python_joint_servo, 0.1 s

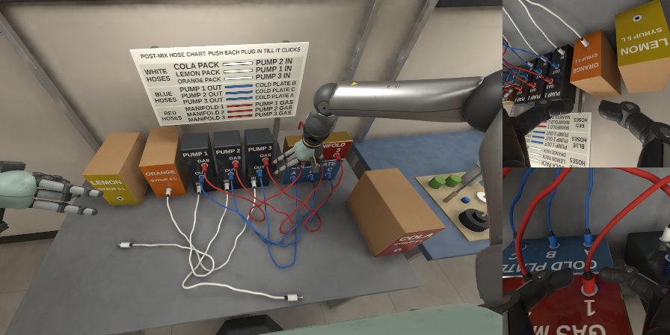R joints 102 39 -119 91 -63 -1 52, 618 -261 175, 20 -2 -98, 0 100 -2, 26, tips 0 -23 129, 23 102 129, 0 21 130, -23 99 132. L joints 123 100 -112 123 -60 9 -8, 492 391 328, 54 -39 -74, 58 82 -1, 26, tips 0 22 129, 23 -101 130, 0 -21 131, -23 -103 129. Torso joints 815. Base. Camera 133 -9 740, 66 -9 -75, -13 -99 0
right.servo_j([1.788, 0.674, -2.077, 1.590, -1.093, -0.010, 0.908])
right.gripper.move(0.026)
right.move_thumb(0.000, -0.023, 0.129)
right.move_index(0.023, 0.102, 0.129)
right.move_middle(0.000, 0.021, 0.130)
right.move_ring(-0.023, 0.099, 0.132)
left.servo_j([2.145, 1.745, -1.951, 2.141, -1.053, 0.153, -0.133])
left.gripper.move(0.026)
left.move_thumb(0.000, 0.022, 0.129)
left.move_index(0.023, -0.101, 0.130)
left.move_middle(0.000, -0.021, 0.131)
left.move_ring(-0.023, -0.103, 0.129)
torso.move(0.815)
base.move(0.000, 0.000, 0.000)

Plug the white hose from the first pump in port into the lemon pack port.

right.servo_j([1.825, 0.708, -2.061, 1.663, -1.134, -0.012, 0.940])
right.gripper.move(0.025)
right.move_index(0.023, 0.103, 0.129)
right.move_ring(-0.023, 0.103, 0.129)
left.servo_j([2.145, 1.744, -1.952, 2.140, -1.053, 0.153, -0.133])
left.move_index(0.023, -0.102, 0.130)
left.move_middle(0.000, -0.021, 0.130)
